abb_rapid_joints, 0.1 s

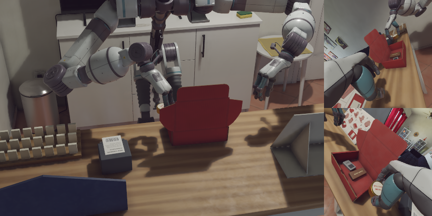R joints 72 44 -42 132 46 -88 38, 614 -101 916, 0 2 -100, 91 42 1, 46, tips 21 23 153, 30 91 155, 5 86 154. L joints 90 84 -65 115 113 -44 -40, 628 343 939, 12 -17 -98, -52 83 -21, 48, tips 22 -24 153, 30 -92 155, 6 -92 155. Torso joints 392. Base. Camera 2135 -381 1902, -83 15 -54, 18 98 0
T_ROB_R: MoveAbsJ [72.2,44.4,-41.9,131.8,46.2,-88.1,38.1], vmax, fine, tool0;
T_ROB_R: g_MoveTo 45.5;
T_ROB_R: Set_thumb [21.1,22.6,153.1];
T_ROB_R: Set_index [29.7,90.6,154.7];
T_ROB_R: Set_middle [5.2,86.5,153.9];
T_ROB_L: MoveAbsJ [90.1,83.6,-65.1,115.1,113.4,-44.1,-40.4], vmax, fine, tool0;
T_ROB_L: g_MoveTo 48.4;
T_ROB_L: Set_thumb [21.9,-23.5,153.2];
T_ROB_L: Set_index [29.5,-92.5,154.9];
T_ROB_L: Set_middle [6.4,-92.3,155.0];
Set_torso [391.6];
Set_base [0.0,0.0,0.0];

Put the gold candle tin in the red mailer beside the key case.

T_ROB_R: MoveAbsJ [74.6,36.5,-46.1,130.0,38.9,-94.2,44.9], vmax, fine, tool0;
T_ROB_R: g_MoveTo 31.1;
T_ROB_R: Set_thumb [24.3,60.4,142.2];
T_ROB_R: Set_index [29.2,62.7,146.8];
T_ROB_R: Set_middle [6.0,74.0,150.0];
T_ROB_L: MoveAbsJ [90.1,83.7,-65.1,115.2,113.5,-44.0,-40.3], vmax, fine, tool0;
T_ROB_L: g_MoveTo 48.3;
T_ROB_L: Set_thumb [21.9,-23.2,153.2];
Set_base [0.1,0.0,0.0];
